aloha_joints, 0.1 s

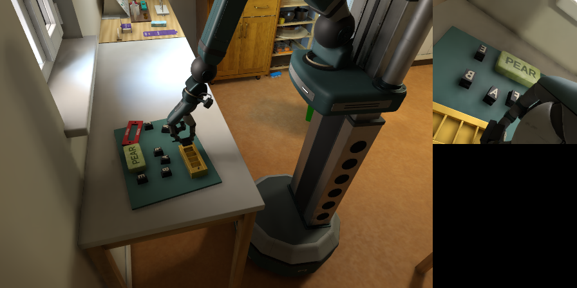R joints -10 40 119 -2 15, 526 108 879, -23 11 -97, 97 -3 -24, 9, tips 15 31 124, 15 65 125, 6 44 63. Torso joints 702. Camera 542 796 1479, -12 -73 -67, -99 14 3
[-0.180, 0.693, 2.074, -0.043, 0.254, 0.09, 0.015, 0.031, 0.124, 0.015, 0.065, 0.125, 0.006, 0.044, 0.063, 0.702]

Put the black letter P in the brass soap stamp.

[-0.167, 0.684, 2.090, -0.142, 0.065, 0.00, 0.015, 0.039, 0.122, 0.016, 0.057, 0.123, 0.006, 0.045, 0.063, 0.702]
